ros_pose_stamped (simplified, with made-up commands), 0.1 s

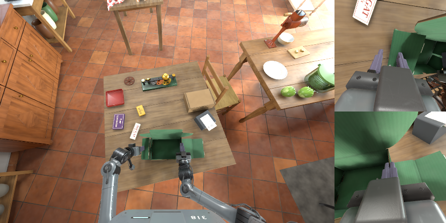R 310 -104 72, 87 2 -50, 2 -100 0, 2. L 288 192 95, 26 -27 -93, 1 -96 28, 41. Base. Head 0 69. Camera 216 0 986, 36 0 -93, 0 -100 0
right_pose: {position: {x: 0.3104, y: -0.1042, z: 0.0717}, orientation: {x: -0.866, y: -0.009, z: -0.499, w: 0.006}}
right_gripper: {position: 0.0023}
left_pose: {position: {x: 0.2883, y: 0.1921, z: 0.0955}, orientation: {x: 0.981, y: 0.023, z: 0.128, w: 0.141}}
left_gripper: {position: 0.0407}
base: {forward: 0.0000, left: 0.0000, turn_left: 0.000}
head: {pan: -0.001, tilt: 1.199}

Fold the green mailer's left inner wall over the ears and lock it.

right_pose: {position: {x: 0.3088, y: -0.1037, z: 0.0671}, orientation: {x: -0.870, y: -0.012, z: -0.493, w: 0.006}}
right_gripper: {position: 0.0039}
left_pose: {position: {x: 0.2883, y: 0.1643, z: 0.1044}, orientation: {x: 0.980, y: 0.024, z: 0.128, w: 0.149}}
left_gripper: {position: 0.0477}
base: {forward: 0.0001, left: 0.0000, turn_left: 0.000}
head: {pan: 0.002, tilt: 1.199}
